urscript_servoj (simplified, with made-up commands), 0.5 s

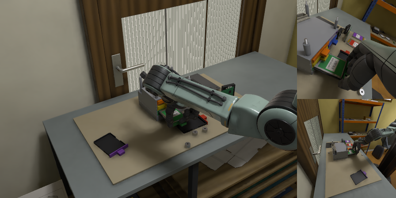R joints -31 24 69 -38 -94 111, 636 179 59, 21 5 -98, 20 -98 -1, 44, tips 16 13 148, 19 101 150, 7 51 137, -13 49 72. Torso joints 828. Base. Camera -113 491 654, 82 -22 -53, -29 -95 -6
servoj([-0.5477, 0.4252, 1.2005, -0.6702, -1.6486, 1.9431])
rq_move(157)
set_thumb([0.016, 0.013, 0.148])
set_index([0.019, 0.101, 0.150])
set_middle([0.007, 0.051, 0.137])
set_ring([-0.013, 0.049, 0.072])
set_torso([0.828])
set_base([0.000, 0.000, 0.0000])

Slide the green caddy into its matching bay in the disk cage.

servoj([-0.5315, 0.5187, 1.0512, -0.6674, -1.5991, 1.9649])
rq_move(191)
set_thumb([0.022, 0.049, 0.142])
set_index([0.023, 0.065, 0.143])
set_middle([0.007, 0.055, 0.139])
